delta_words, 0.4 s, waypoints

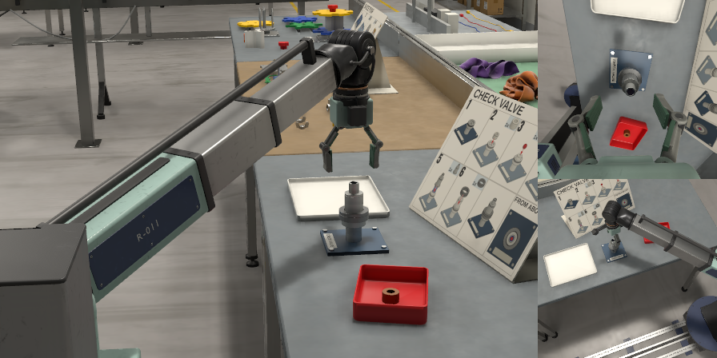R 148 510 1660, 0 100 0, 98 0 21, 80. Base. Camera 673, -1 31 95, 100 2 0

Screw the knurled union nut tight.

R left 43 up 27 near 2 tipaway 0
